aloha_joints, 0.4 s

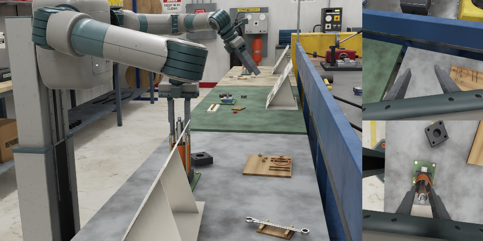R joints 79 20 -95 129 -104 90 22, 396 -27 186, 0 0 -100, 100 -3 0, 38. L joints 86 70 -84 121 -123 82 73, 628 439 333, 54 19 -82, 34 -94 0, 68. Torso joints 825. Base. Camera 676 -1420 561, -19 95 -23, 98 19 -3
[1.500, 1.215, -1.461, 2.114, -2.149, 1.426, 1.276, 0.53, 1.376, 0.351, -1.666, 2.254, -1.818, 1.562, 0.376, 0.30, 0.825, 0.000, 0.000, 0.000]

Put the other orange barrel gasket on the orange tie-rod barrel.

[1.428, 1.006, -1.455, 1.997, -2.150, 1.509, 1.549, 0.53, 1.480, 0.352, -1.565, 2.286, -1.657, 1.612, 0.405, 0.30, 0.825, 0.000, 0.000, 0.000]
